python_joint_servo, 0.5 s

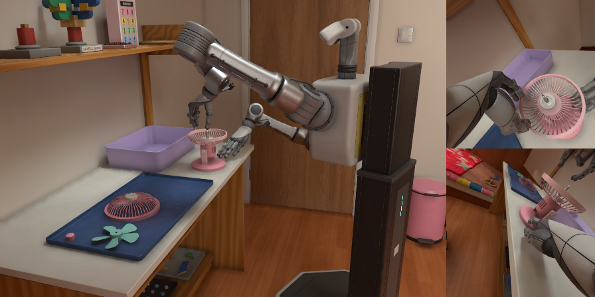R joints 37 22 -19 89 -114 88 132, 574 -41 0, 1 5 -100, 10 99 5, 39, tips 30 105 101, 29 155 104, 5 166 110, -19 157 105. L joints 119 69 -112 115 -104 54 -101, 588 191 205, 3 0 -100, -100 -4 -3, 50, tips 13 -18 134, 25 -84 135, 7 -84 135, -11 -44 70. Torso joints 614. Base. Camera -539 1296 594, 64 -70 -30, -74 -67 -3
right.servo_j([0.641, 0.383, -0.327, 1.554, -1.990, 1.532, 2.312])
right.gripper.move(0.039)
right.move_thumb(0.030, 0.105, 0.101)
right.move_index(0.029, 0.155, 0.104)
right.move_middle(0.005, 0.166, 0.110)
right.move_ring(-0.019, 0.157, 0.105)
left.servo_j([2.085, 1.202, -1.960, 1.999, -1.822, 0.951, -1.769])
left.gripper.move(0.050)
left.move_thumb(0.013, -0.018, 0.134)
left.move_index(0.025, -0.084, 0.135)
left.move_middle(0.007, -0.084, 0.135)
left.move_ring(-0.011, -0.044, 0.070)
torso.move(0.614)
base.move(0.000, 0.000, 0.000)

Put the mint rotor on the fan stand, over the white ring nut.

right.servo_j([0.660, 0.384, -0.351, 1.542, -2.016, 1.555, 2.331])
right.gripper.move(0.024)
right.move_thumb(0.030, 0.104, 0.101)
right.move_middle(0.005, 0.152, 0.124)
right.move_ring(-0.019, 0.156, 0.106)
left.servo_j([2.132, 1.434, -2.057, 2.282, -2.142, 1.348, -1.116])
left.gripper.move(0.049)
left.move_ring(-0.011, -0.043, 0.072)
torso.move(0.612)
